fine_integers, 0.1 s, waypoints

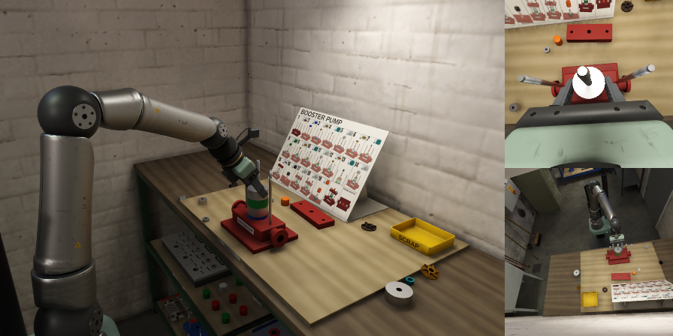R 561 176 151, 58 1 -82, 1 -100 0, 57. Base. Camera 27 -688 597, 48 80 -35, 85 -52 -1
56127,17613,15138,-29869,-193,-9490,5686,0,0,0

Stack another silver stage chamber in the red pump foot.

56095,17605,15169,-29957,-102,-9400,6986,-40,-3,0
